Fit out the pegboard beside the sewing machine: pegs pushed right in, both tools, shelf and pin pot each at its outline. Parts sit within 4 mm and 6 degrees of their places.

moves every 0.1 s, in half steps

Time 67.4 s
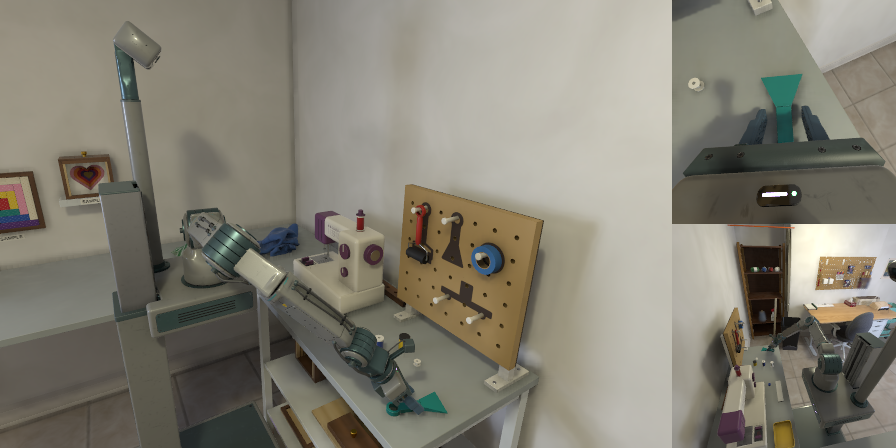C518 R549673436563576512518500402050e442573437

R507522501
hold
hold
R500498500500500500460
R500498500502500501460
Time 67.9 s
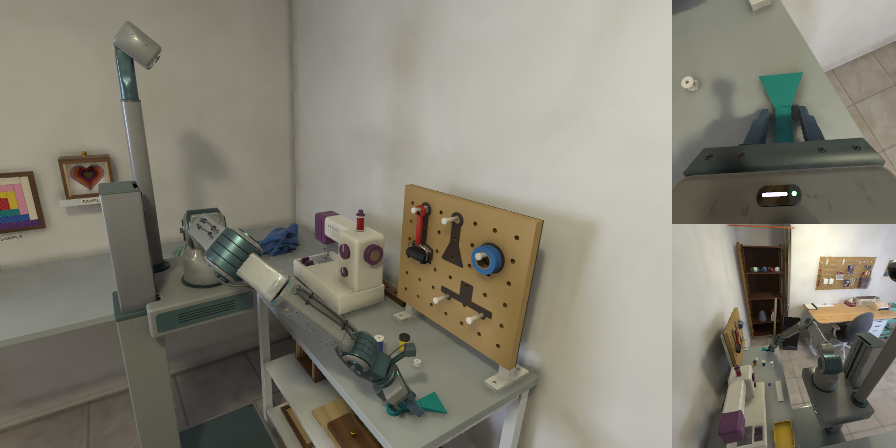C518 R549675436563576512518500402042e444576437

R500498500500500500460
R500500500500500500490
R500500500500500500490
R500500500500500500490
hold
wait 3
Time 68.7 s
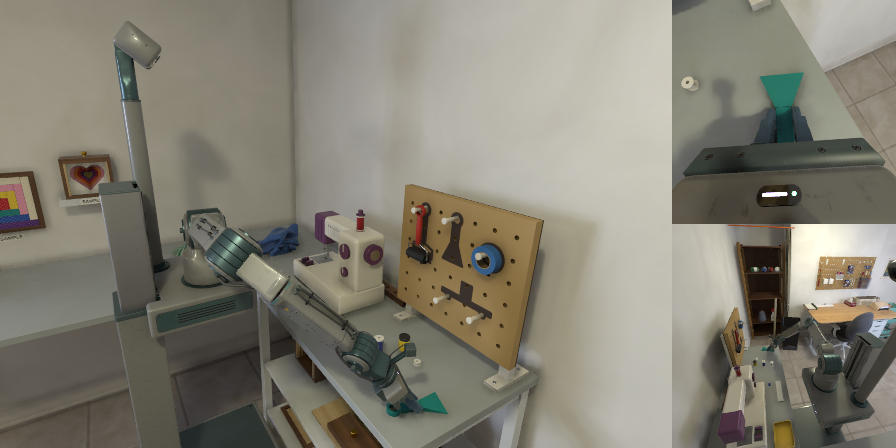C518 R550675436563576512518500402023e444576437

R502470504493492499500
R505440507486480498500
R510420513468460494500e489454504
R513422522455442491500
R517424527448432488500
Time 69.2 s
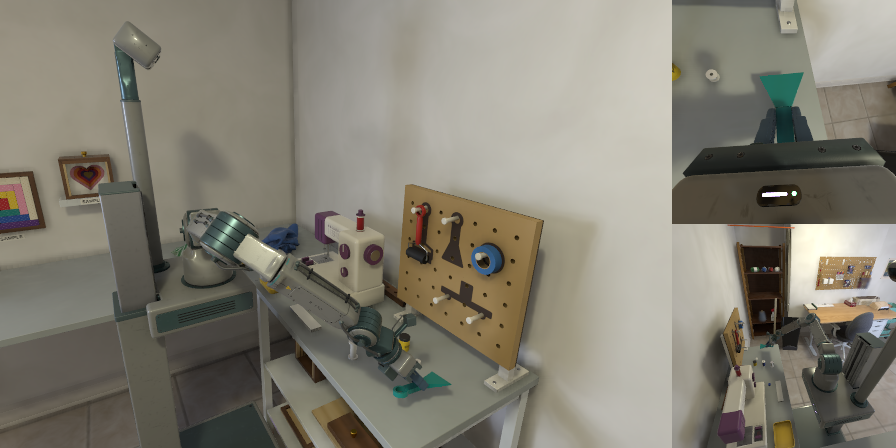C518 R552659440563577512548475416023e442567438

R517426530446428486500
R516426531445428485500
R516426534445428485500e484484497
R516424540446428484500e487488497
R516422540447428482500e488488498
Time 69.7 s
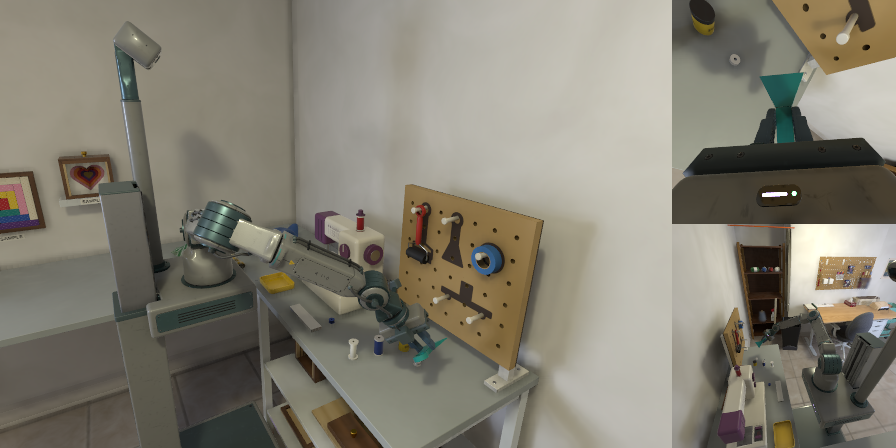C518 R556640448563576515577439482023e439561438

R514418543446428481500e487484500
R513418547447428479500e488488498
R513418550447430479500e488492498
R513418550447430476500
R512420554446430474500
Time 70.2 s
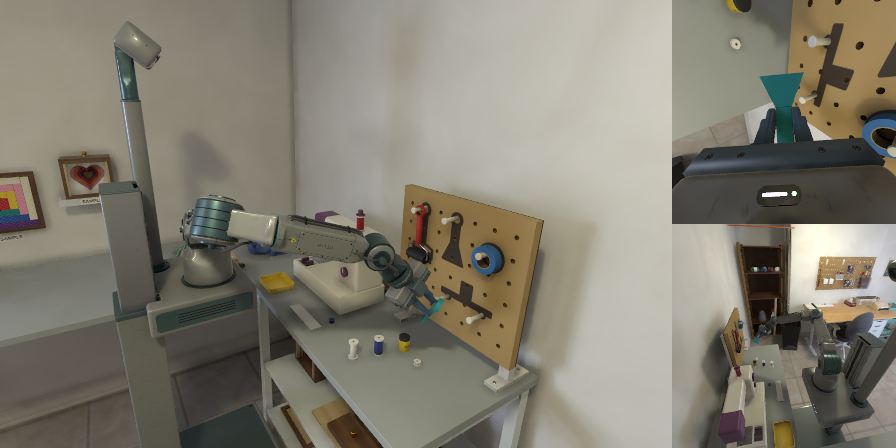C518 R559621460565574519557436551023e436557438

R511420556449430473500
R509424555449432473500
R508426553451432472500e504514495
R506428555452430470500e507522495
R506428555452430470500e513526497
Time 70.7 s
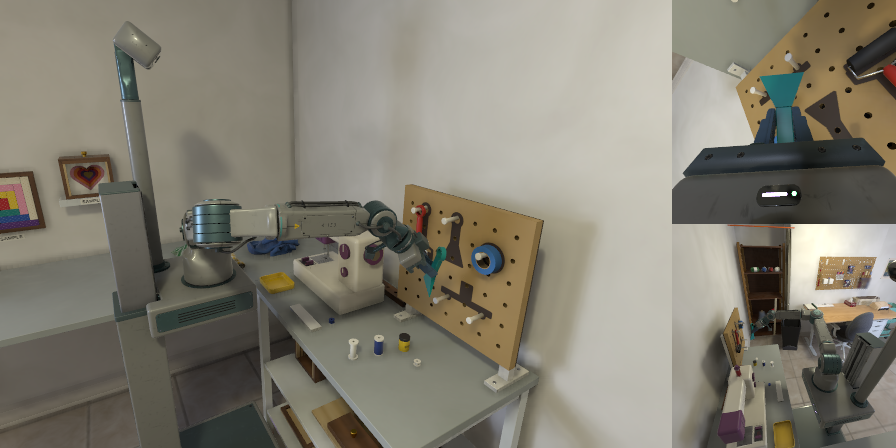C518 R562601474568568528498464593023e436559438

R506432555455434470500
R511438553460440470500
R518454544472454477500
R525472536483470486500
R519488521492486494500
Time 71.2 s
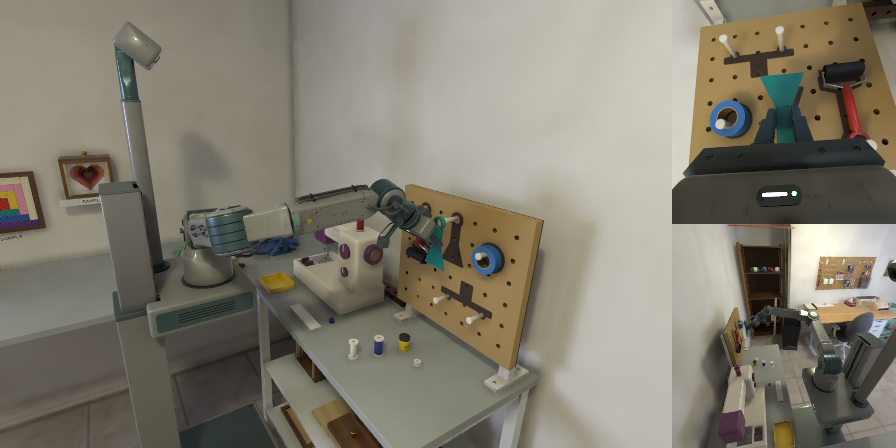C518 R566587487566564539449499586023e443563440

hold
hold
hold
R508504509498500499500
R514506517
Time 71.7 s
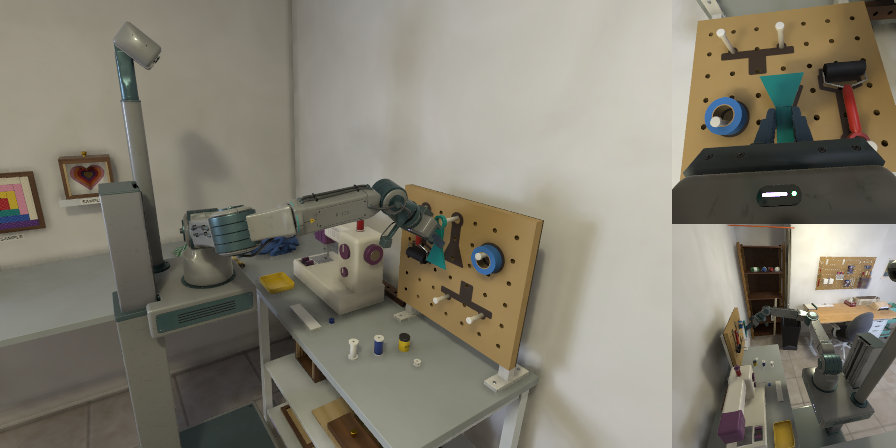C518 R567587488566564539449500586023e444563441

R522506521
R526502519499500502500e528506516
R526502516e528506516
R526504516500500500500
R524504515
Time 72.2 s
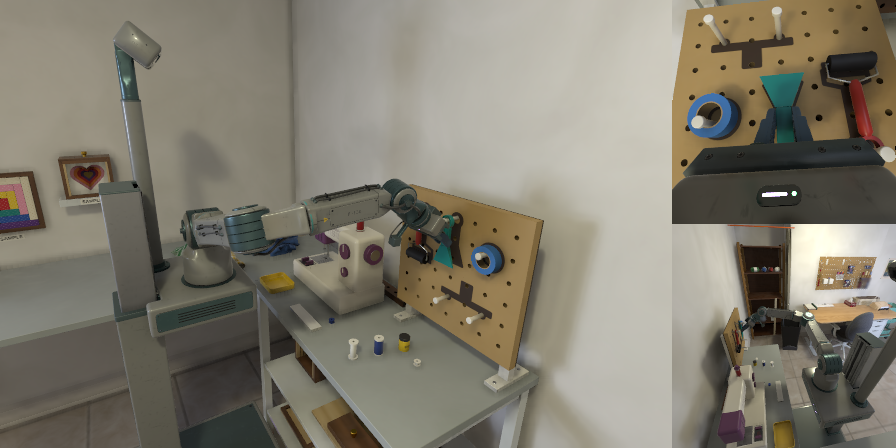C518 R574588492566565539448501586023e451564444

R521506512
R512504507
R503502503
hold
hold
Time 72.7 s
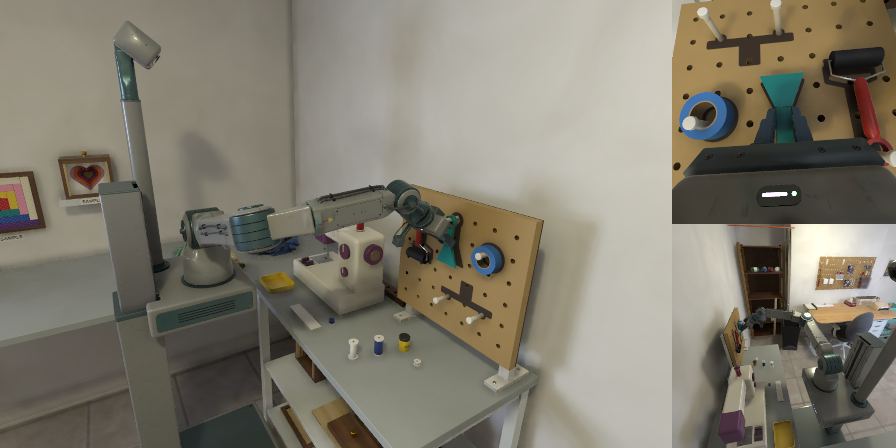C518 R576589494566564539449501586023e454564446

R500500500500500500517
hold
hold
hold
hold
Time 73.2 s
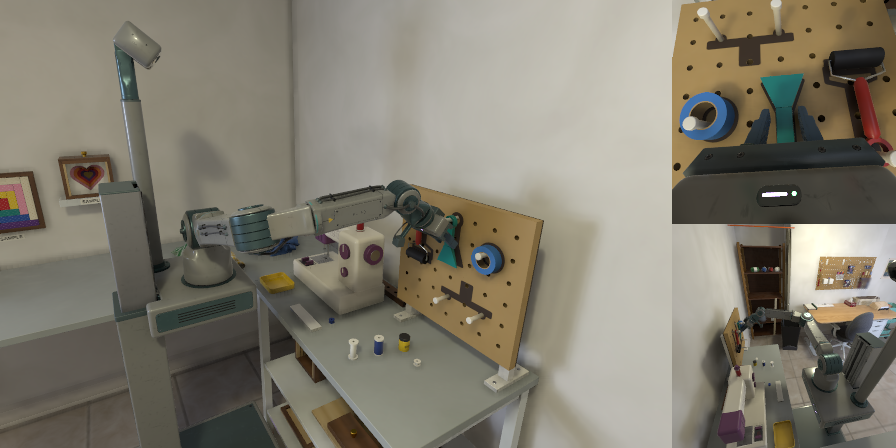C518 R576589494566564539449501586040e454564446

hold
R478498495497498500500
R454500493492498501526
R430518509477494502500e453464482
R422544534463490503500e460448495
